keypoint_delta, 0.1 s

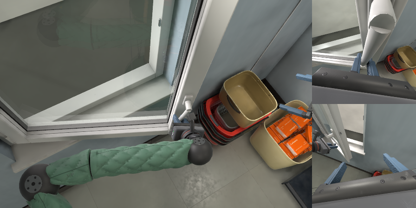R 494 779 409, -64 54 55, 52 -23 82, 110. L 146 981 388, -21 60 77, 97 24 7, 17. Camera 2264, 6 91 41, 100 -6 0

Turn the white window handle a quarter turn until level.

R499500500501501499501500499 L490497500453489495490490498
